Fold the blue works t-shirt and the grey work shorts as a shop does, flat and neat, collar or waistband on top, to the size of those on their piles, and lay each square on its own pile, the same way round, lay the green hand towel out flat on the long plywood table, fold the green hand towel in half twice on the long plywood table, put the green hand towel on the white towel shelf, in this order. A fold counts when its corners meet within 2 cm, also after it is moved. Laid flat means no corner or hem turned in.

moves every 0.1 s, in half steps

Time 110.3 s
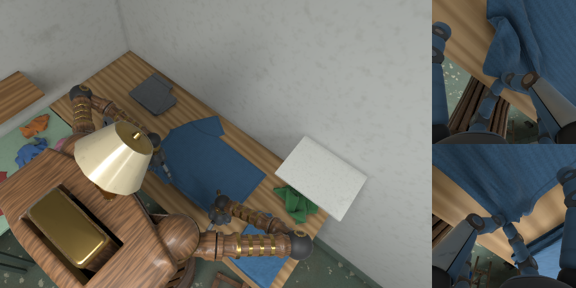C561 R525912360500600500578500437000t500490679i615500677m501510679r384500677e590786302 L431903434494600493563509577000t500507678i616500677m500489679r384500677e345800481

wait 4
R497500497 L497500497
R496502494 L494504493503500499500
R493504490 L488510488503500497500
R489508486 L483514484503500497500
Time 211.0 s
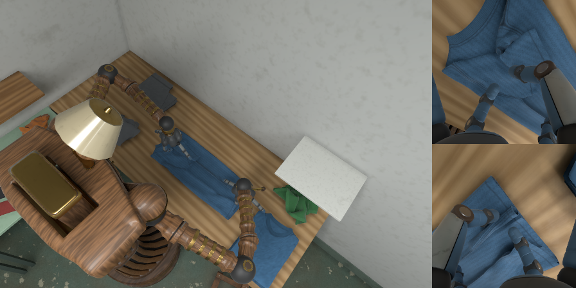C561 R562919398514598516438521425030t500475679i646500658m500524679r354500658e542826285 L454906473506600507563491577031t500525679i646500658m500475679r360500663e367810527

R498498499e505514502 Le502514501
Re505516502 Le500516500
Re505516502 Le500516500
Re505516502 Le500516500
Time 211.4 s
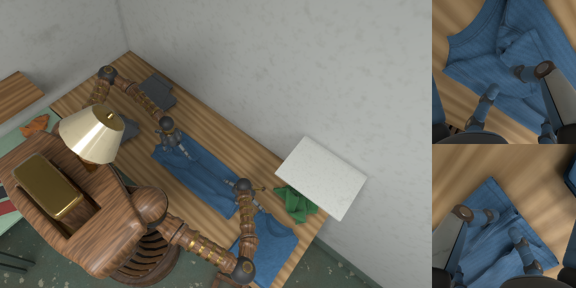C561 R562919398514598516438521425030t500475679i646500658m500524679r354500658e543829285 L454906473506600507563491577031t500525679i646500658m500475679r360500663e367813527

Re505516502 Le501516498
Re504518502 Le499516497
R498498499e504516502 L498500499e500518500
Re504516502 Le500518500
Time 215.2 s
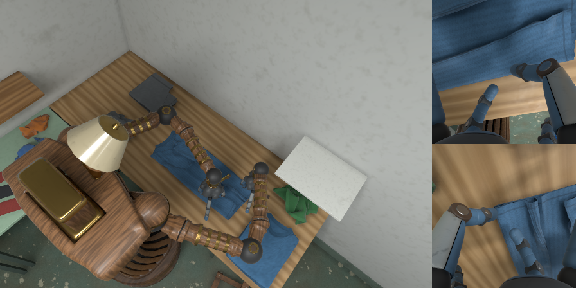C561 R575917408500600500404500529037t500471679i646500658m500528679r354500658e553838306 L515911393498600500598502480038t500529679i646500658m500471679r360500663e450827472

R496504498500520500500 L565522432500528496500
R496504498501520498500 L565524432500528496500
R495506496501520498500 L564524434501528498500
R495504496500518500500e497520501 L555520443501524498500
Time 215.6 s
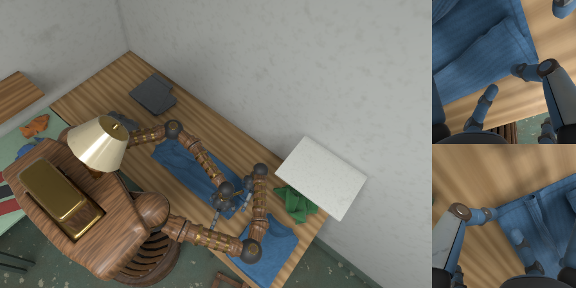C561 R575918407500600500410500544037t500471679i646500658m500528679r354500658e552839306 L530916378498600500591502459038t500529679i646500658m500471679r360500663e459831452

R496502498500514500500 L543516456500518496500
R496502500500508500500 L527512473500512496500
R496500500500504500500 L515506485500508496500
L507500494
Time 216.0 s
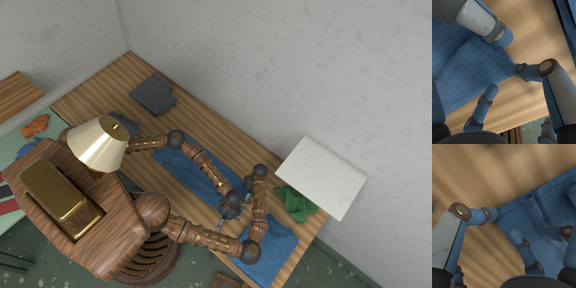C561 R574919407500600500414500551037t500471679i646500658m500528679r354500658e552842306 L537920370499600501586501449038t500529679i646500658m500471679r360500663e462833441

hold
hold
hold
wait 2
L498496499
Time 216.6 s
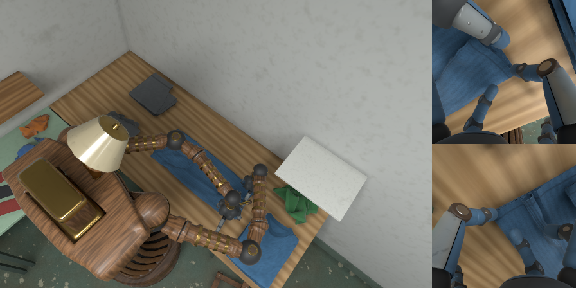C561 R574919407500600500414500551037t500471679i646500658m500528679r354500658e552842305 L538919370500600500586500449038t500529679i646500658m500471679r360500663e462833441

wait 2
L497498501
hold
R496500500 L497500501
R496502500 L495502502
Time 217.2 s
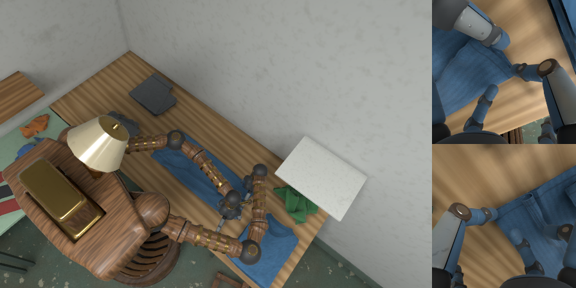C561 R574920407500600500414500551037t500471679i646500658m500528679r354500658e552842305 L538920370500600500586500449038t500529679i646500658m500471679r360500663e462833441

R493504501 L492504503
R491508505 L491510505
R489516506 L490516507
R491522505 L491522505e497524501
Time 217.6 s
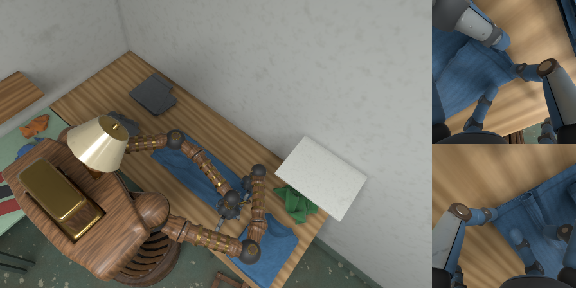C561 R573923408500600500414500551037t500471679i646500658m500528679r354500658e552843306 L537923371500600500586500449038t500529679i646500658m500471679r360500663e462834442

R495522502 L492524503
R496520500 L495522502
R496514500 L497514501
R496510498 L496508498
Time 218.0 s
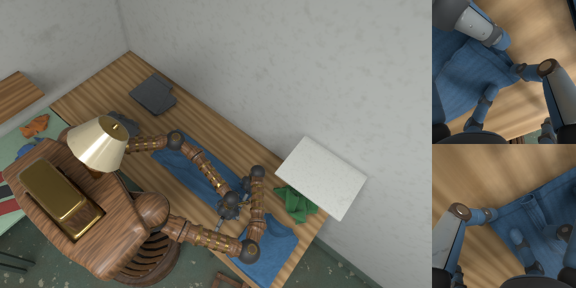C561 R572926408500600500414500551036t500472678i646500658m500528678r354500658e552845307 L536926372500600500586500449038t500529679i646500658m500472679r360500663e461837442

R498510499 L498508499m501500500
Rt500499501m501502501
Lm500499501
Rt500498501
Rm501502501 Lm500498501
Rt500503501m501497501 Lt500496500m500503501
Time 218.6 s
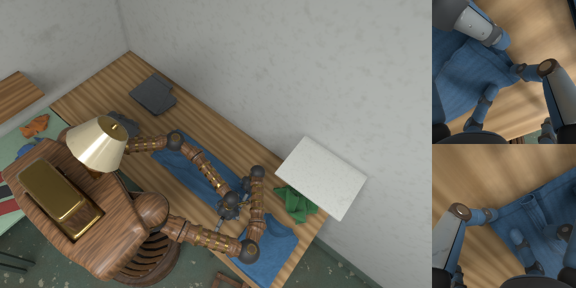C561 R573926408500600500414500551036t500472678i646500658m500528678r354500658e552846307 L536927372500600501586500449036t500528678i646500658m500472678r360500663e461838442

R496508500m500497501 L497506501
Rt500504501m500496501 Lt500496500m500503501
Rt500504500m500496500 Lt500496501m500503501
Rt500504500m500496500 Lt500496501m500503501
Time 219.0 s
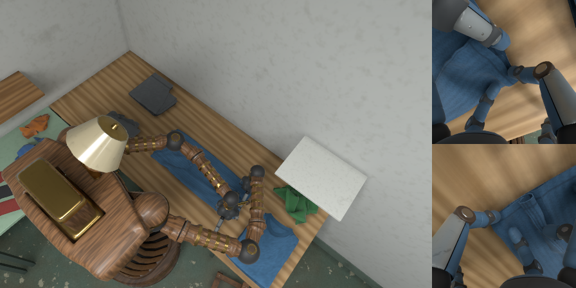C561 R572926409500600500414500551024t500479678i646500658m500523678r354500658e552846307 L536927372500600501586500449026t500522679i646500658m500477678r360500663e461838442

Rt500504500m500496500 Lt500495500m500498501
Rt500503501m500496501 Lt500494500
Rt500503501m500501501 Lt500495500
Rt500503501 Lt500495500
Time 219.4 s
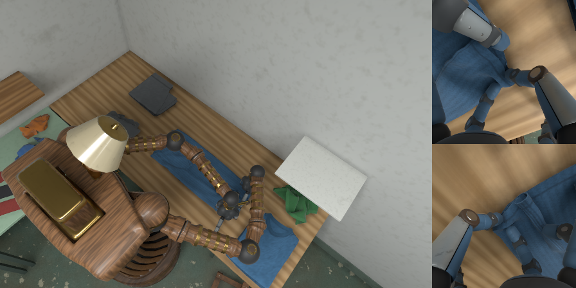C561 R572926409500600500414500551016t500484678i646500658m500520678r354500658e552846307 L536927372500600500586500449019t500515679i646500658m500477678r360500663e461838442

Rt500504501 Lt500495500
Rt500504501 Lt500495500
Rt500502499m500495498 Lt500495500
Rt500513491i495500504m500478488r505500504 Lt500495500
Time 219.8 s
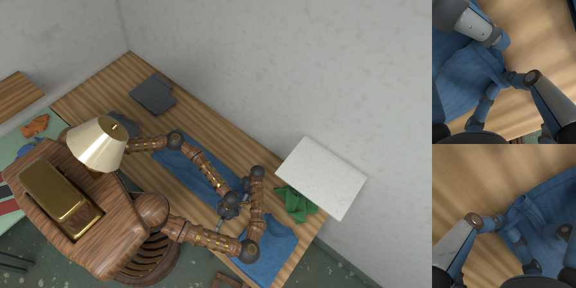C561 R572926408500600500414500551009t500490677i645500658m500519677r354500658e552846307 L536927372500600500586500449013t500509679i646500658m500477678r360500663e461838442

Rt500522484i492500506m500464476r507500506 Lt500495500
Rt500524482i492500506m500463472r508500506 Lt500495501
Ri492500506m500465473r508500506 Lt500495501
Ri492500505r508500506 Lt500490493i497500502m500514493r496500496
